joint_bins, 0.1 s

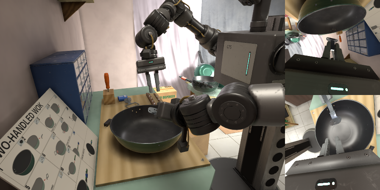R joints 127 -5 -127 79 -30 46 -74, 545 79 236, -6 32 -94, 100 -3 -8, 18. L joints 97 62 -105 105 -20 32 49, 552 218 193, 18 -89 -43, 92 0 39, 13. Torso joints 596. Base. Camera 695 733 475, -14 -92 -36, -98 17 -5

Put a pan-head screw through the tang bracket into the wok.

131 131 127 137 121 125 135 43 130 128 126 128 129 127 93 0 128 128 128 128
